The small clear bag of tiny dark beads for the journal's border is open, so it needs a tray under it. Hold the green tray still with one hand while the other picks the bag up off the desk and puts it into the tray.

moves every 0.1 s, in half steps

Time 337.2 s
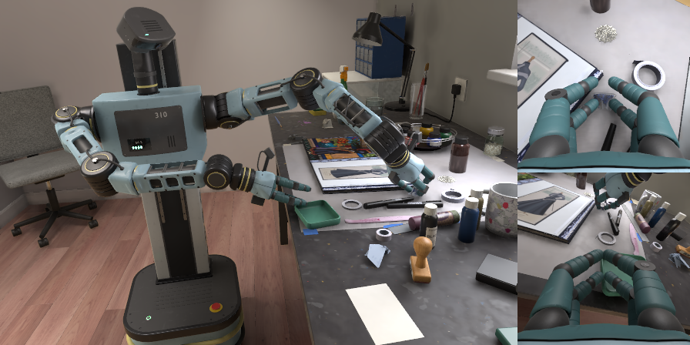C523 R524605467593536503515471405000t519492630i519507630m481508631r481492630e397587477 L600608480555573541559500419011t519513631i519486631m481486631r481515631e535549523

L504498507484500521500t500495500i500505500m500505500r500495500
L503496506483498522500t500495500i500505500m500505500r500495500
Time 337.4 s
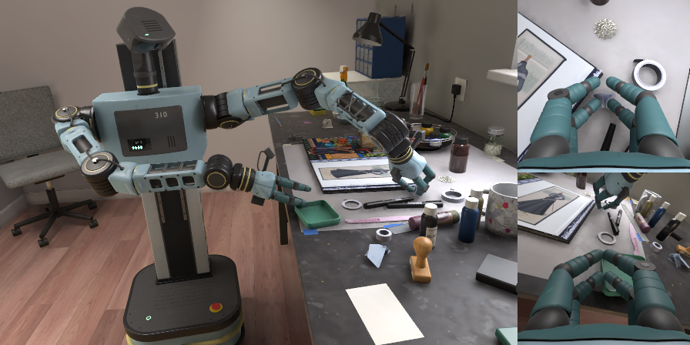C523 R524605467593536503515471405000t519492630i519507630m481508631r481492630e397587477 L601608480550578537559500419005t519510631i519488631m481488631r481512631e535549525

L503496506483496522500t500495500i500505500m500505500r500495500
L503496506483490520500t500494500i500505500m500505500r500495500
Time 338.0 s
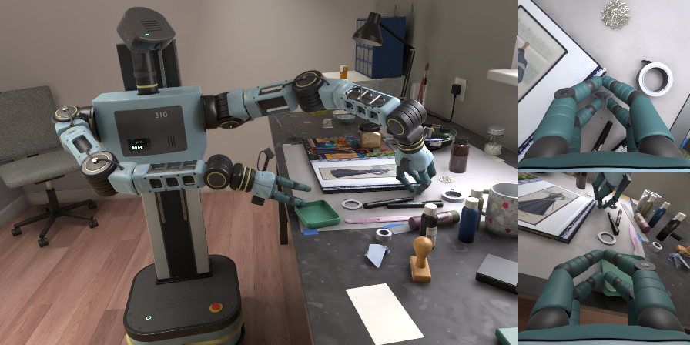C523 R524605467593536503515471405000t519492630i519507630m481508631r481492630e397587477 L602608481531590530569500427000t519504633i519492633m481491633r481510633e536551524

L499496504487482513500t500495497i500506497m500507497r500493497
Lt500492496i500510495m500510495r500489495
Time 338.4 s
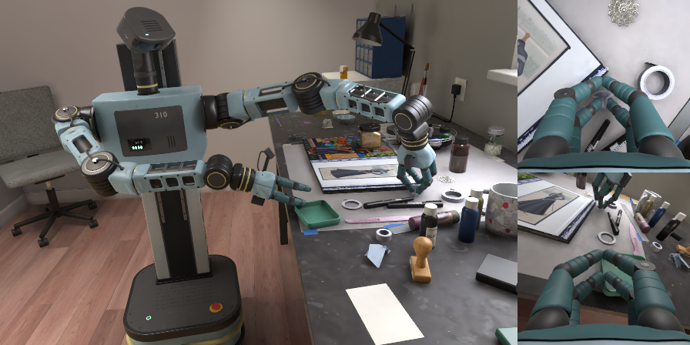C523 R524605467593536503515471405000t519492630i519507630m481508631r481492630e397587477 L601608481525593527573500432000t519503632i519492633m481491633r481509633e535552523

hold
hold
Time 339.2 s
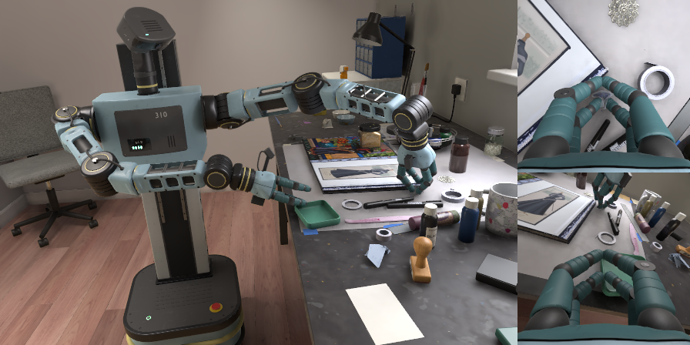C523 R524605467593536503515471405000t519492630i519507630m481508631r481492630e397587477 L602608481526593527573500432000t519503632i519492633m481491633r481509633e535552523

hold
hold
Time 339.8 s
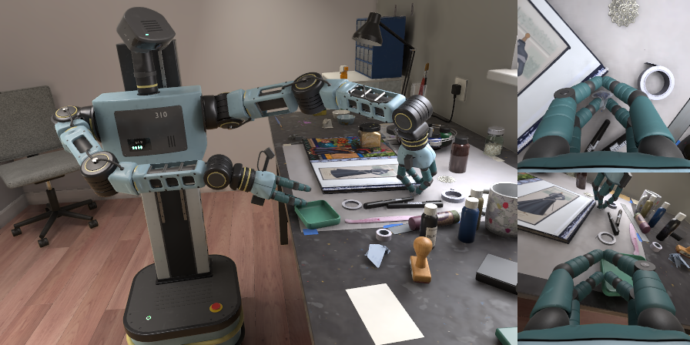C523 R524605467593536503515471405000t519492630i519507630m481508631r481492630e397587477 L602608481526593527573500432000t519503632i519492633m481491633r481508633e535552523

hold
hold
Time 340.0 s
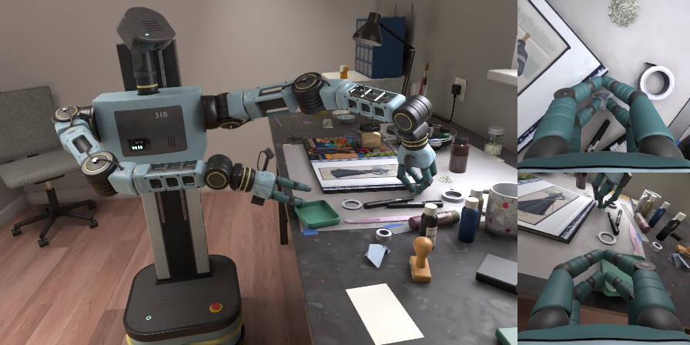C523 R524605467593536503515471405000t519492630i519507630m481508631r481492630e397587477 L602608481526593527573500432000t519503632i519492633m481491633r481508633e535552523

hold
hold
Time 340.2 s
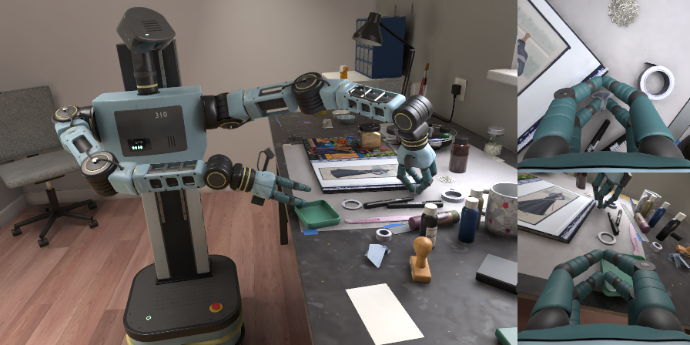C523 R524605467593536503515471405000t519492630i519507630m481508631r481492630e397587477 L602608481526593527573500432000t519503632i519492633m481491633r481509633e535552523

hold
hold
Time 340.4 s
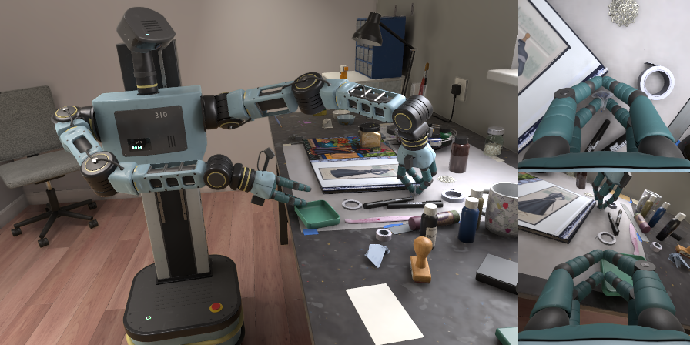C523 R524605467593536503515471405000t519492630i519507630m481508631r481492630e397587477 L602608481526593527573500432000t519503632i519492633m481491633r481509633e535552523

hold
hold
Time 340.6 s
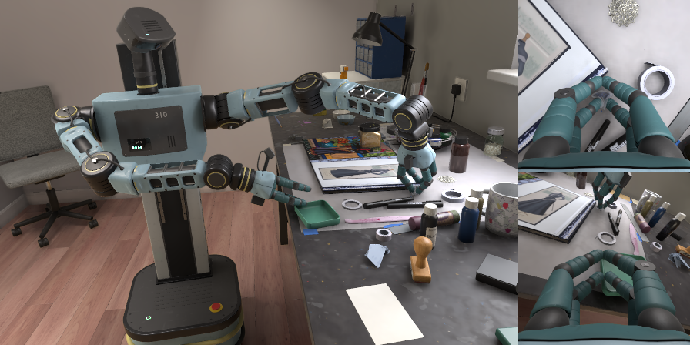C523 R524605467593536503515471405000t519492630i519507630m481508631r481492630e397587477 L602608481526593527573500432000t519503632i519492633m481491633r481509633e535552523

hold
hold
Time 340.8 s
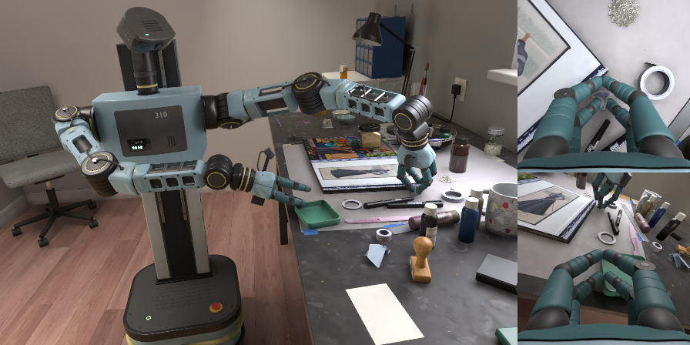C523 R524605467593536503515471405000t519492630i519507630m481508631r481492630e397587477 L602608481526593527573500432000t519503632i519492633m481491633r481509633e535552523

hold
hold
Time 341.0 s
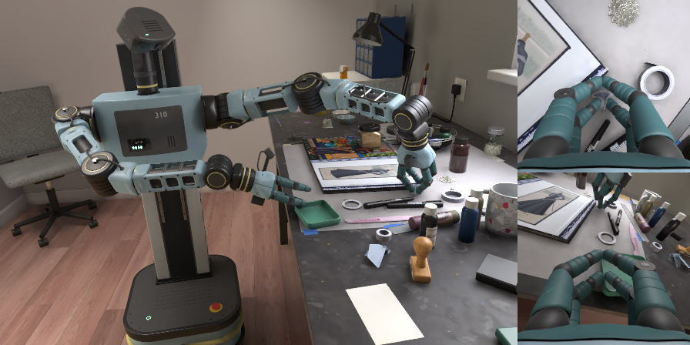C523 R524605467593536503515471405000t519492630i519507630m481508631r481492630e397587477 L602608481526593527573500432000t519503632i519492633m481491633r481509633e535552523

hold
hold
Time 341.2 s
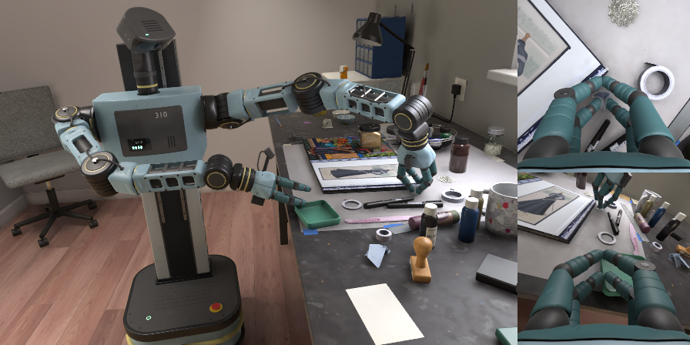C523 R524605467593536503515471405000t519492630i519507630m481508631r481492630e397587477 L602608481526593527573500432000t519503632i519492633m481491633r481509633e535552523

hold
hold
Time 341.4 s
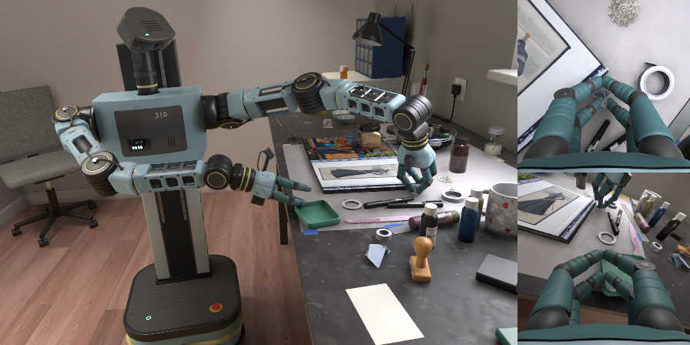C523 R524605467593536503515471405000t519492630i519507630m481508631r481492630e397587477 L602608481526593527573500432000t519503632i519492633m481491633r481508633e535552523

hold
hold
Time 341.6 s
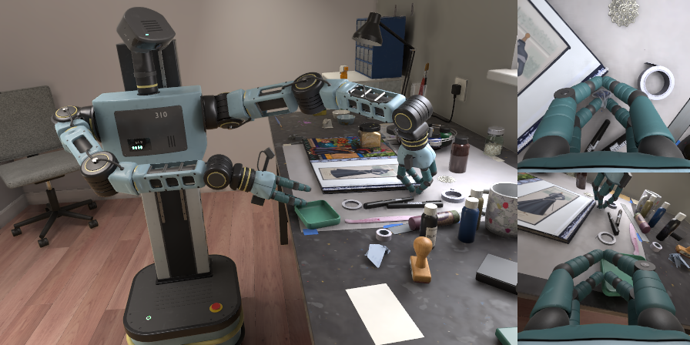C523 R524605467593536503515471405000t519492630i519507630m481508631r481492630e397587477 L602608481526593527573500432000t519503632i519492633m481491633r481508633e535552523

hold
hold
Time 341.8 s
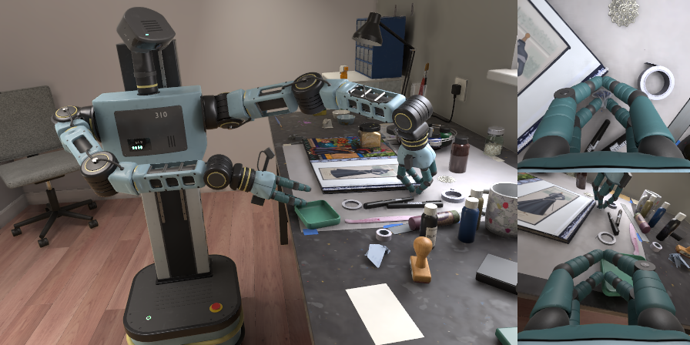C523 R524605467593536503515471405000t519492630i519507630m481508631r481492630e397587477 L602608481526593527573500432000t519503632i519492633m481491633r481508633e535552523

hold
hold
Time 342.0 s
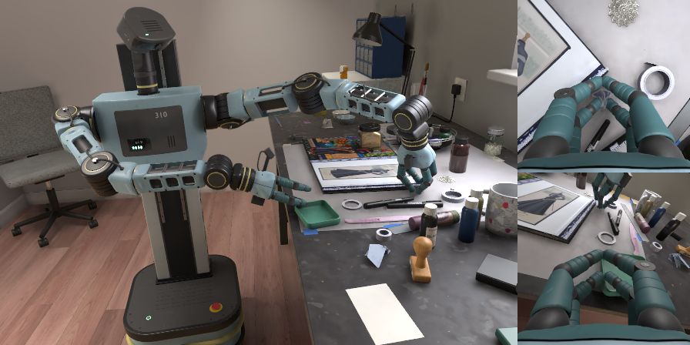C523 R524605467593536503515471405000t519492630i519507630m481508631r481492630e397587477 L602608481526593527573500432000t519503632i519492633m481491633r481508633e535552523

hold
hold
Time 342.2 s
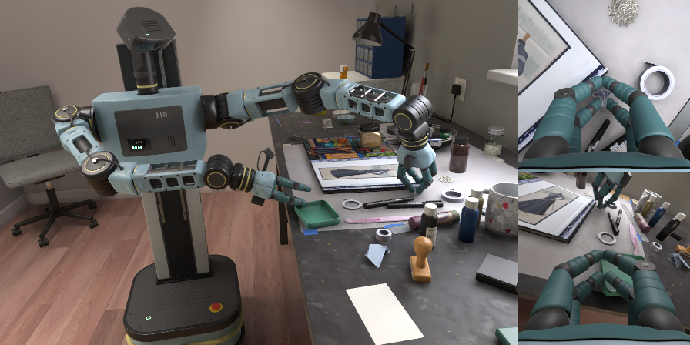C523 R524605467593536503515471405000t519492630i519507630m481508631r481492630e397587477 L602608481526593527573500432000t519503632i519492633m481491633r481508633e535552523

hold
hold
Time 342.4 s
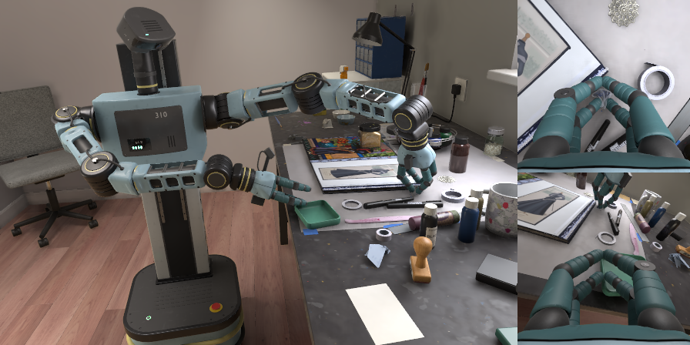C523 R524605467593536503515471405000t519492630i519507630m481508631r481492630e397587477 L602608481526593527573500432000t519503632i519492633m481491633r481508633e535552523

hold
hold
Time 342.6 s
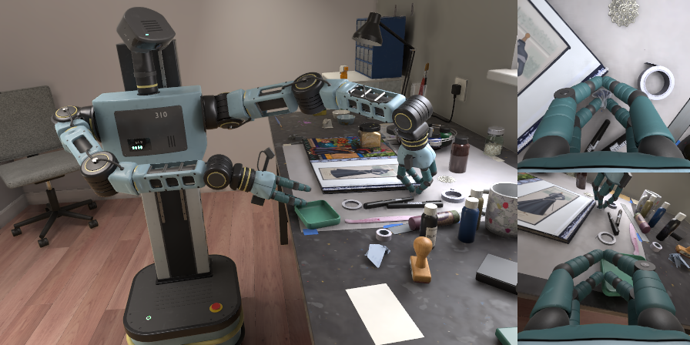C523 R524605467593536503515471405000t519492630i519507630m481508631r481492630e397587477 L602608481526593527573500432000t519503632i519492633m481491633r481508633e535552523

hold
hold
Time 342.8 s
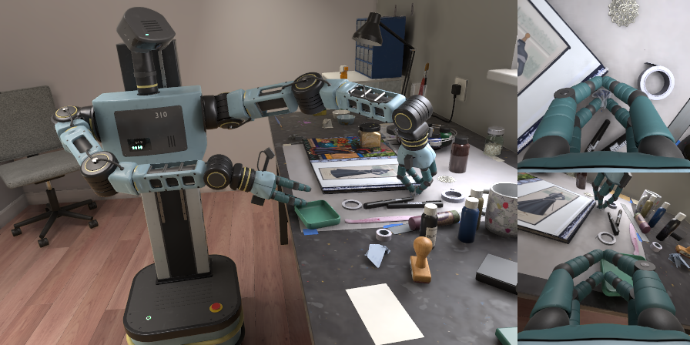C523 R524605467593536503515471405000t519492630i519507630m481508631r481492630e397587477 L602608481526593527573500432000t519503632i519492633m481491633r481508633e535552523

hold
hold
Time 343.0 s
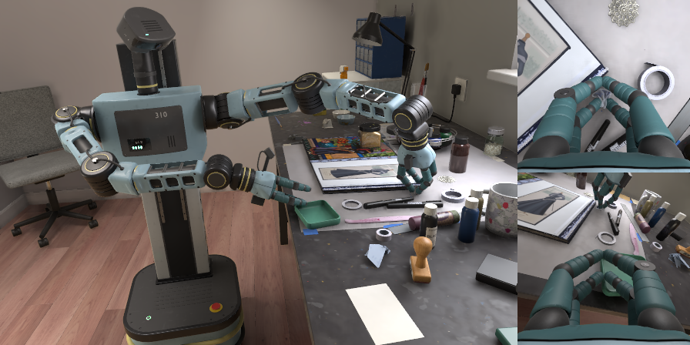C523 R524605467593536503515471405000t519492630i519507630m481508631r481492630e397587477 L602608481526593527573500432000t519503632i519492633m481491633r481508633e535552523

hold
hold
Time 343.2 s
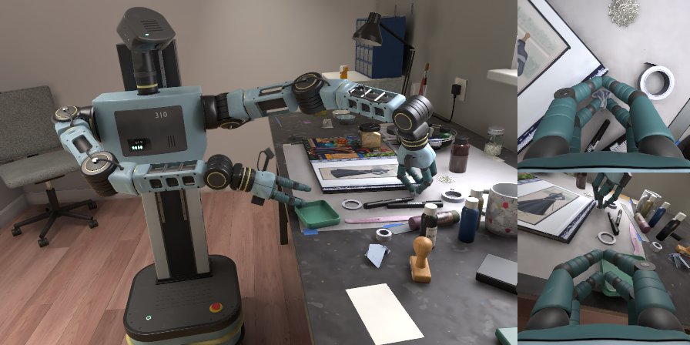C523 R524605467593536503515471405000t519492630i519507630m481508631r481492630e397587477 L602608481526593527573500432000t519503632i519492633m481491633r481508633e535552523

hold
hold
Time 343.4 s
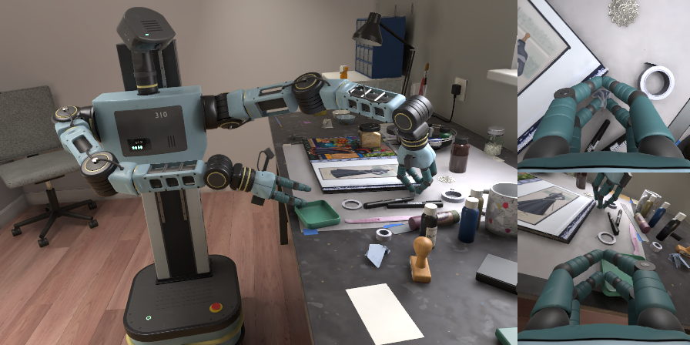C523 R524605467593536503515471405000t519492630i519507630m481508631r481492630e397587477 L602608481526593527573500432000t519503632i519492633m481491633r481508633e535552523

hold
L496488504
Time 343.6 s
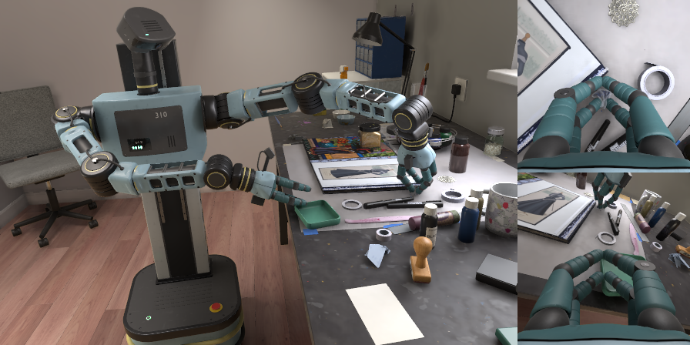C523 R524605467593536503515471405000t519492630i519507630m481508631r481492630e397587477 L602608481526593527573500432000t519503632i519492633m481491633r481508633e535552523

L494478503
L493464501
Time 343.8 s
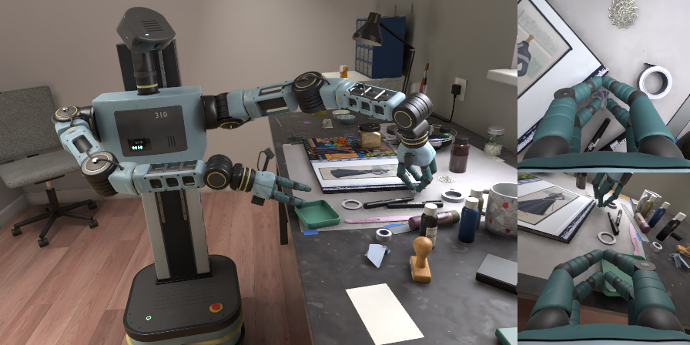C523 R524605467593536503515471405000t519492630i519507630m481508631r481492630e397587477 L601606481526593527573500432000t519503632i519492633m481491633r481508633e535551523

L487456498
L475452494
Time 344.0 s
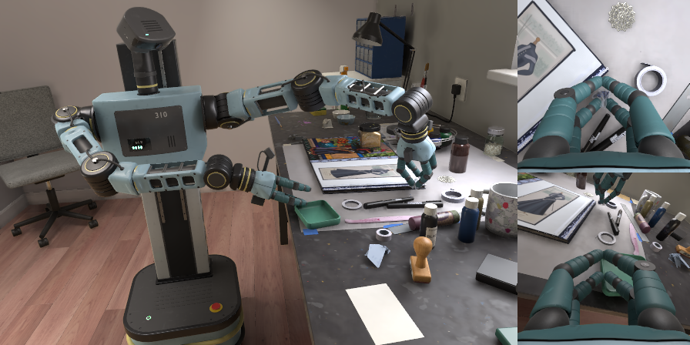C523 R524605467593536503515471405000t519492630i519507630m481508631r481492630e397587477 L601602481526593527573500432000t519503632i519492633m481491633r481508633e535550523

L459454489
L444464485
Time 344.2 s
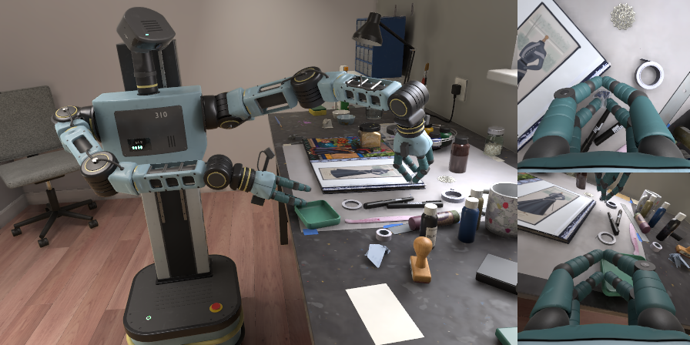C523 R524605467593536503515471405000t519492630i519507630m481508631r481492630e397587477 L597599479526593527573500432000t519503632i519492633m481491633r481508633e535548524

L435474482
L438484482
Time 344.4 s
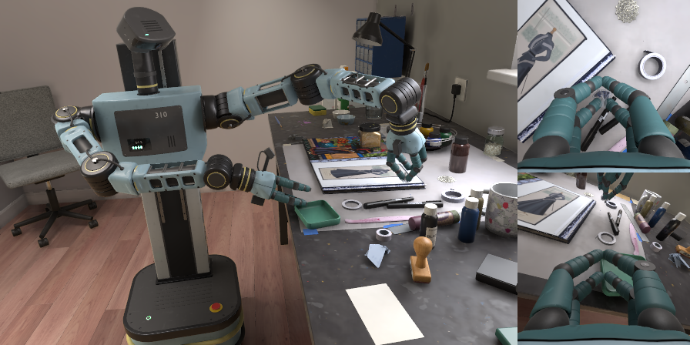C523 R524605467593536503515471405000t519492630i519507630m481508631r481492630e397587477 L592597478526593527573500431000t519503632i519492633m481491633r481508633e535546527

L449490485
L466494491
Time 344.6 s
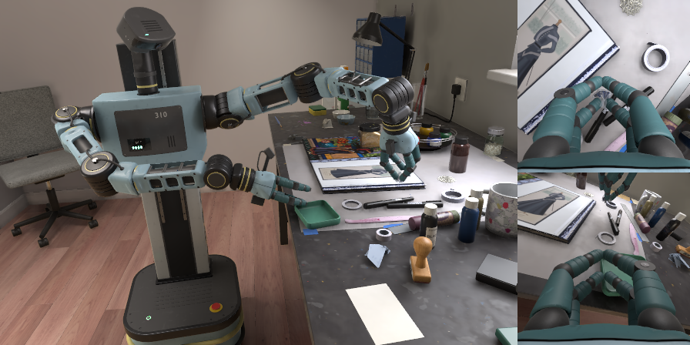C523 R524605467593536503515471405000t519492630i519507630m481508631r481492630e397587477 L588596476526593527573500431000t519503632i519492633m481491633r481508633e536545528

hold
hold
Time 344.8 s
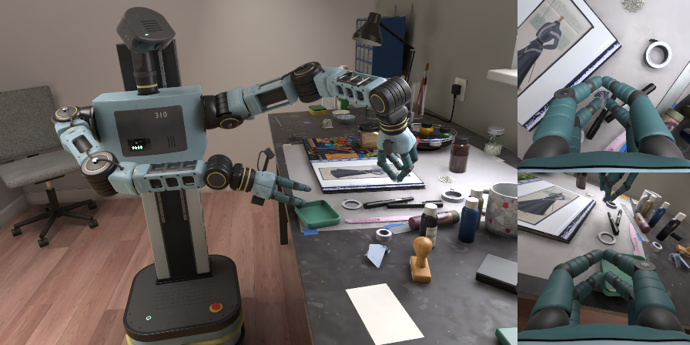C523 R524605467593536503515471405000t519492630i519507630m481508631r481492630e397587477 L587596476526593527573500432000t519503632i519492633m481491633r481508633e536545529

hold
hold
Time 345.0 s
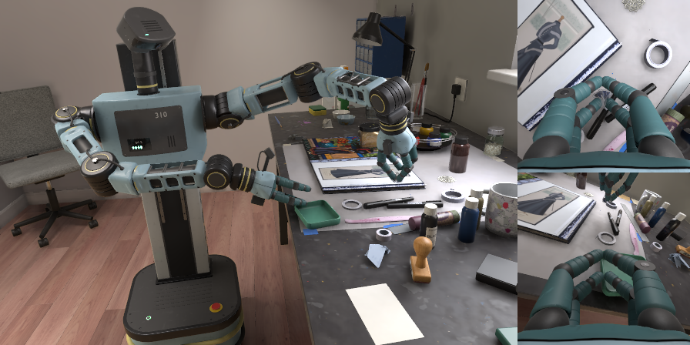C523 R524605467593536503515471405000t519492630i519507630m481508631r481492630e397587477 L587596476526593527573500432000t519503632i519492633m481491633r481508633e536545529

hold
hold
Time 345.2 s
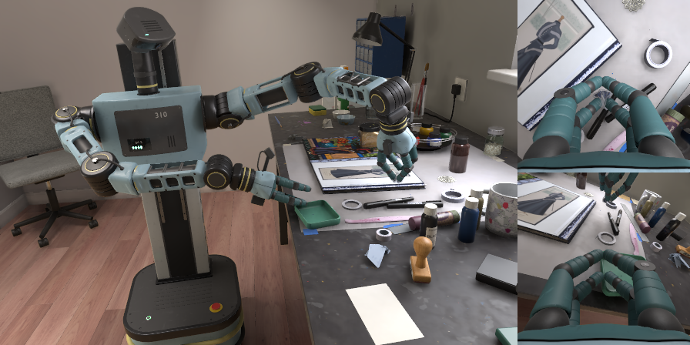C523 R524605467593536503515471405000t519492630i519507630m481508631r481492630e397587477 L587596476526593527573500432000t519503632i519492633m481491633r481508633e536545528

L486498497500496500500
L472496491501492499500
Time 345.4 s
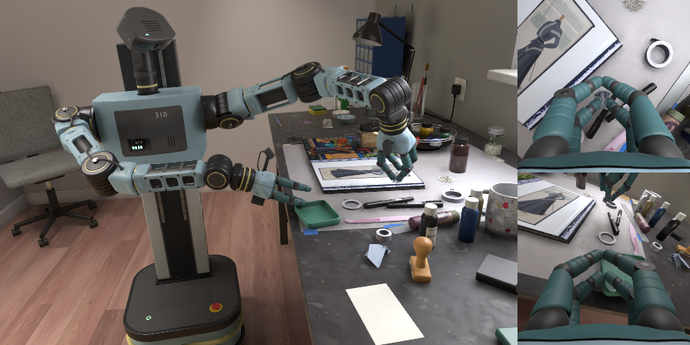C523 R524605467593536503515471405000t519492630i519507630m481508631r481492630e397587477 L586596476525593528574500432000t519503632i519492633m481491633r481508633e536545528

L452492482501484499500
L437490475501478499500
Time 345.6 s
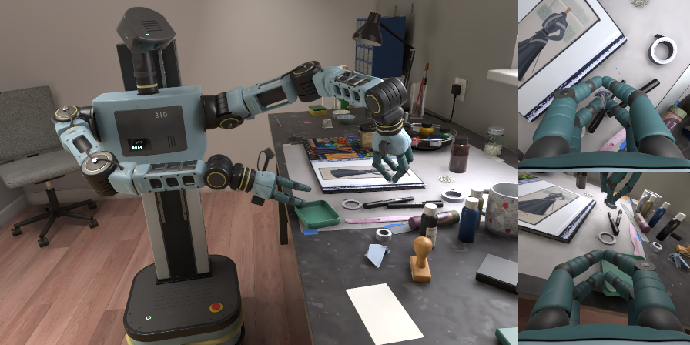C523 R524605467593536503515471405000t519492630i519507630m481508631r481492630e397587477 L582595474525592529577500436000t519503632i519492633m481491633r481508633e535544528

L417488466501472499500
L399488459501468499500
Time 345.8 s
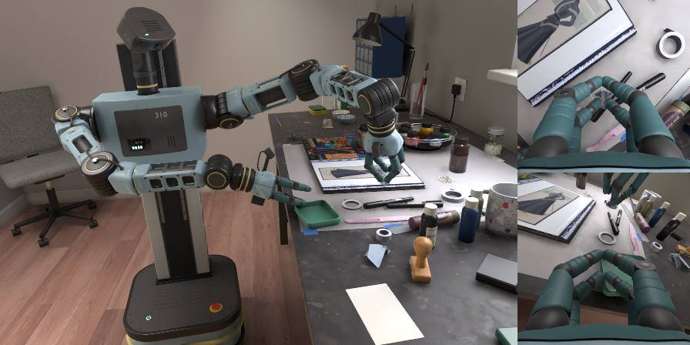C523 R524605467593536503515471405000t519492630i519507630m481508631r481492630e397587477 L575594471523592532582500442000t519503632i519492633m481491633r481508633e534543526

L388488453503464500500e470474451
L381492451503462500500e464474446
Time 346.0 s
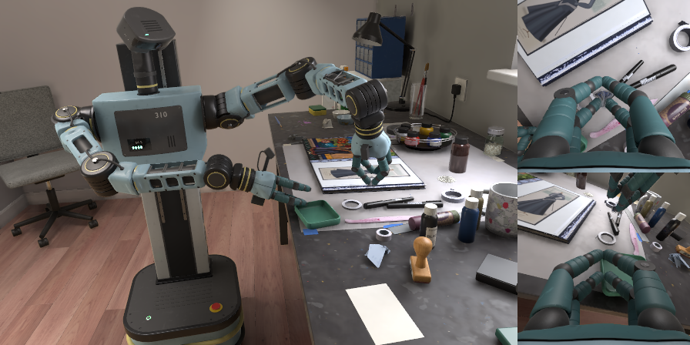C523 R524605467593536503515471405000t519492630i519507630m481508631r481492630e397587477 L566594467520592534587499451000t519503632i519492633m481491633r481508633e532541523

L381496451503462500500
L379498450503462500500
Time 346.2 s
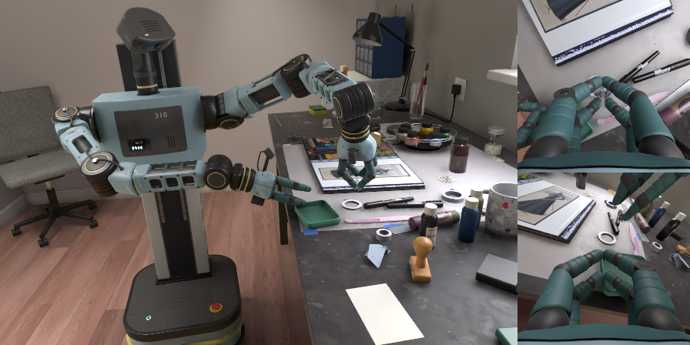C523 R524605467593536503515471405000t519492630i519507630m481508631r481492630e397587477 L556593463517591537592499461000t519503632i519492633m481491633r481508633e529539518

L382504450503464500500
L385510450503466500500
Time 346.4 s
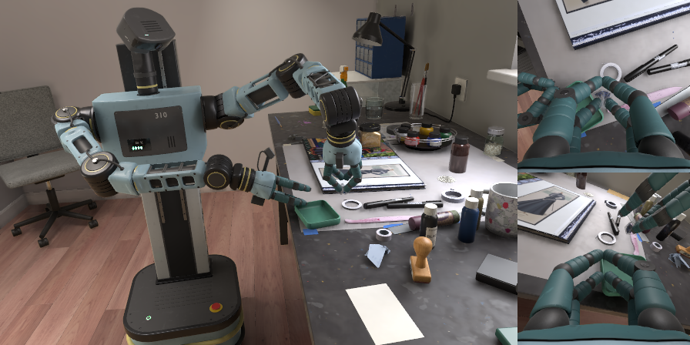C523 R524605467593536503515471405000t519492630i519507630m481508631r481492630e397587477 L546594459513591540596499471000t519503632i519492633m481491633r481508632e526538514

L400526457501472501500
L418538468501478501500
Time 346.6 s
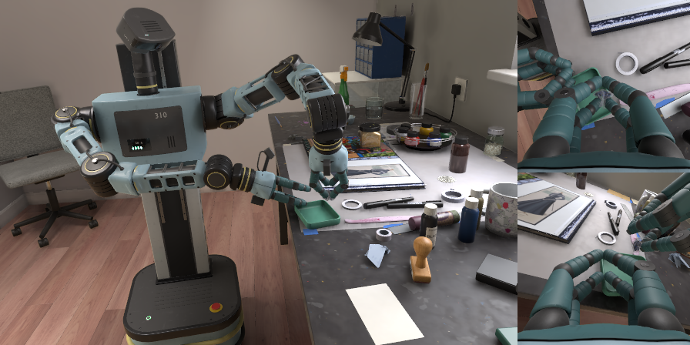C523 R524605467593536503515471405000t519492630i519507630m481508631r481492630e397587477 L537596455510591541598499478000t519503632i519492633m481491633r481508632e523538509

L448548481501486501500
L472552491
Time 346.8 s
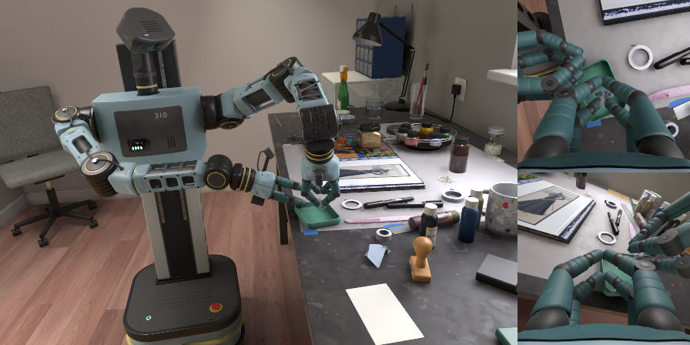C523 R524605467593536503514471405000t519492630i519507630m481508631r481492630e397587477 L533600453508590542598499482000t519503632i519492633m481491633r481508632e521539506

L489546497
L496538501499498501500
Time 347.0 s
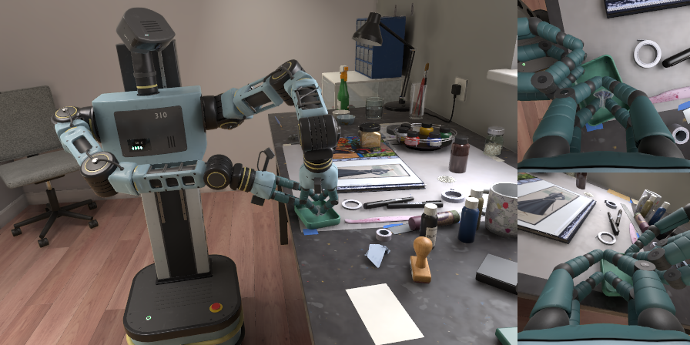C523 R524605467593536503515471405000t519492630i519507630m481508631r481492630e397587477 L533604453508590542599500483000t519503632i519492633m481491633r481508632e521541505

L499522501
hold
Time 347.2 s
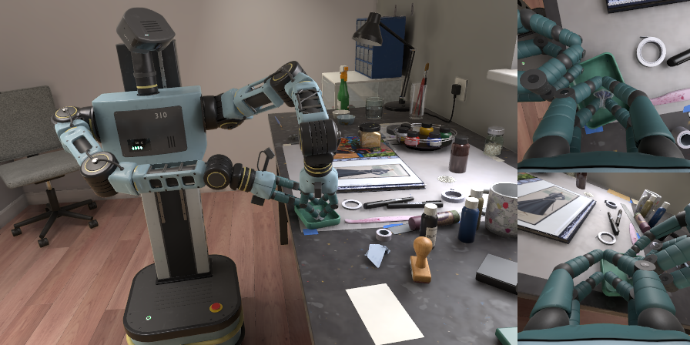C523 R524605467593536503515471405000t519492630i519507630m481508631r481492630e397587477 L533606453507590542599500483000t519503632i519492633m481491633r481508632e521542505

L499502501
hold
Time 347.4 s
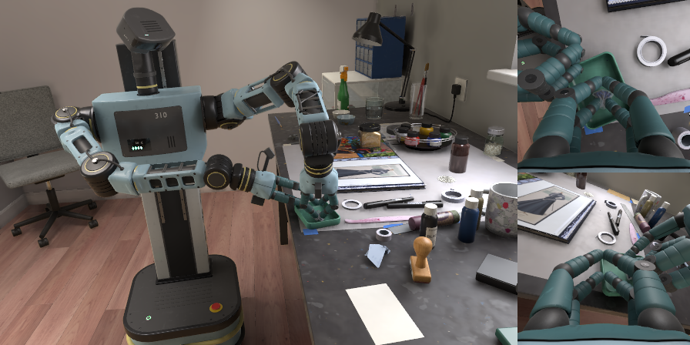C523 R524605467593536503515471405000t519492630i519507630m481508631r481492630e397587477 L533607453507591542599500483000t519503632i519492633m481491633r481508632e522542505

hold
hold
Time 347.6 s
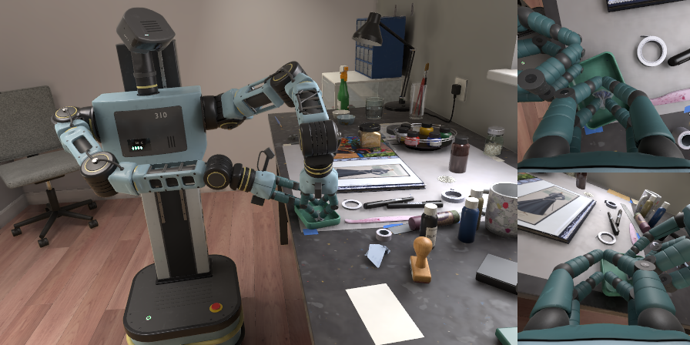C523 R524605467593536503515471405000t519492630i519507630m481508631r481492630e397587477 L533607453507591542599500483000t519503632i519492633m481491633r481508632e522542505

hold
L499500501
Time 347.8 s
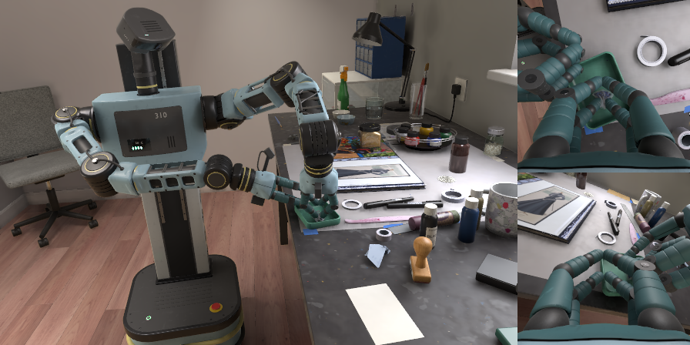C523 R524605467593536503515471405000t519492630i519507630m481508631r481492630e397587477 L533607453507591542599500483000t519503632i519492633m481491633r481508632e522542505

L500500500
hold
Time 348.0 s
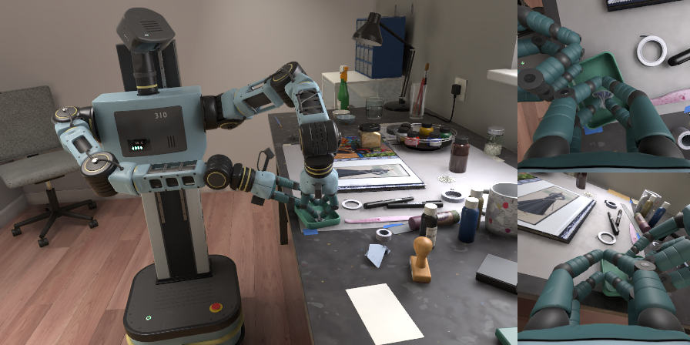C523 R524605467593536503515471405000t519492630i519507630m481508631r481492630e397587477 L533607453507591542599500483000t519503632i519492633m481491633r481508632e522542505

hold
hold
